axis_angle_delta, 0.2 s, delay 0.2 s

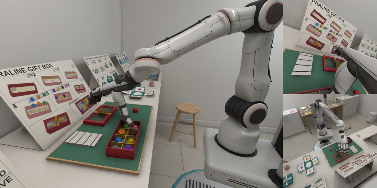R 598 225 62, 11 7 -99, 97 -25 9, 136, tips 22 -52 149, 30 184 147, 5 185 148, -18 186 143, -44 180 115. Base. Camera 280 673 358, 34 -88 -33, -93 -37 3

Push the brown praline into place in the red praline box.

position: -0.9 -0.2 -0.8; rotation: 0.28 0.93 0.23 0.6; thumb: 0.0 -0.1 0.0; index: 0.0 0.0 0.0; middle: 0.0 0.0 0.0; ring: 0.0 0.0 0.0; little: 0.0 0.0 0.0
base: 0.0 0.0 0.0
